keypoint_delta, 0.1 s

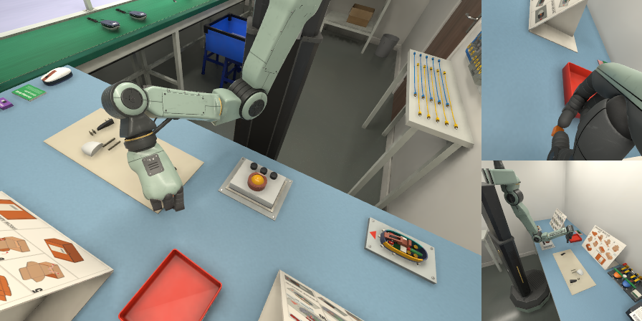R -122 528 293, -2 100 1, 55 2 -84, 1, tips 22 40 129, 25 67 131, 8 53 78, -13 51 70. Base. Camera 621, 9 76 64, 99 -11 0

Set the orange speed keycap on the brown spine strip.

R548502472501500494500500505t501505498i501495498m500500501r500500500 B500500500
